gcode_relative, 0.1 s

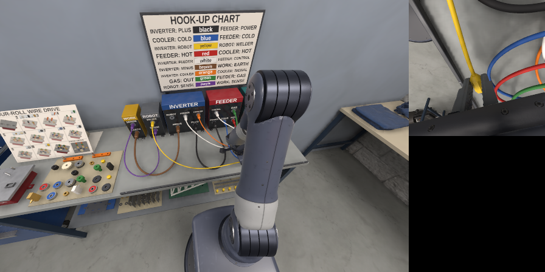R 389 -131 64, 2 -37 -93, 100 6 0, 18. Base. Head -8 48. Camera 19 142 718, 66 -9 -74, -14 -99 0

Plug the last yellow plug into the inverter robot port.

G91 G1 X6.0 Y9.7 Z9.9 A0.0 B0.1 C3.7 S0.0
